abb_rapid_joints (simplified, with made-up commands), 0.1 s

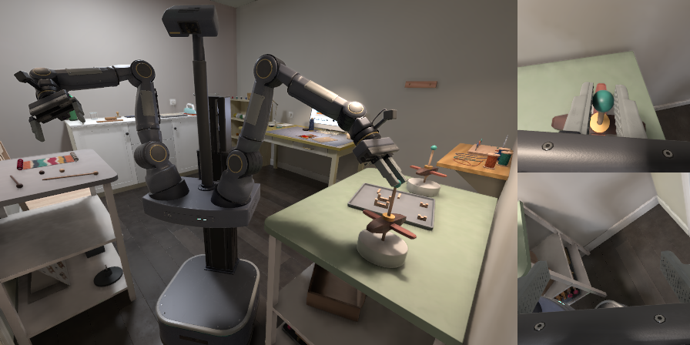R joints 25 -19 -8 104 36 83 117, 332 -291 321, 50 66 -57, 52 -75 -42, 110. L joints 64 -5 -5 101 46 29 111, 294 660 225, 62 48 -62, 62 -79 0, 20. Torso joints 434. Base. Camera 903 418 444, -92 -18 -35, -19 98 1
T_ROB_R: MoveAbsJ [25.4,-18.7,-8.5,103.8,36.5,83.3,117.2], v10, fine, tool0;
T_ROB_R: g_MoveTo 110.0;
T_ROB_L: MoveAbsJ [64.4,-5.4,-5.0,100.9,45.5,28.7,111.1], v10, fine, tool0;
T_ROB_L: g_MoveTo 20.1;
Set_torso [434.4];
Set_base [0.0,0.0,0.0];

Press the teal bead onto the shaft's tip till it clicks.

T_ROB_L: MoveAbsJ [64.2,-5.0,-5.5,101.5,47.1,28.2,109.3], v40, fine, tool0;
T_ROB_L: g_MoveTo 0.0;
Set_base [-0.1,0.0,0.0];
